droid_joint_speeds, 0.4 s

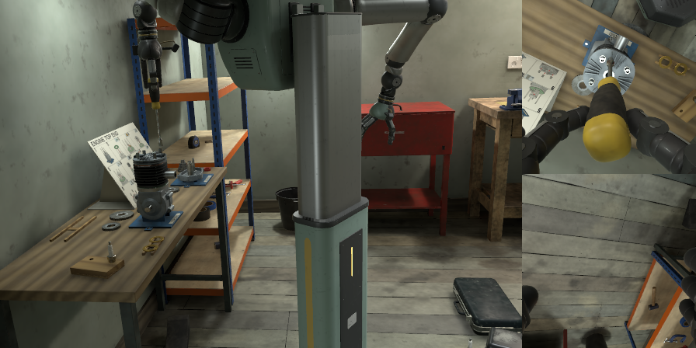R joints 84 137 -120 105 -44 7 6, 94 -635 202, 26 5 -96, 62 76 21, 117, tips 0 -68 145, 23 67 147, 0 67 147, -23 67 147. L joints 122 14 -115 94 -71 30 134, 533 49 466, 0 -1 -100, -82 57 -1, 24, tips 0 21 144, 23 -78 145, 0 -21 146, -23 -78 145. Torso joints 921. Base. Camera -784 1033 596, 64 -72 -27, -76 -65 -5

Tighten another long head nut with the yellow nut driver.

[0.00, 0.00, 0.00, 0.00, 0.00, 0.00, 0.00, 0.07, 0.000, 0.000, 0.000, 0.000, 0.000, 0.000, 0.000, 0.000, 0.000, 0.000, 0.000, 0.000, -0.05, 0.01, 0.08, 0.00, -0.07, -0.06, 0.45, 0.93, 0.000, 0.000, 0.000, 0.000, 0.000, 0.000, 0.000, 0.000, 0.000, 0.000, 0.000, 0.000, 0.000, 0.000, 0.000, 0.000]
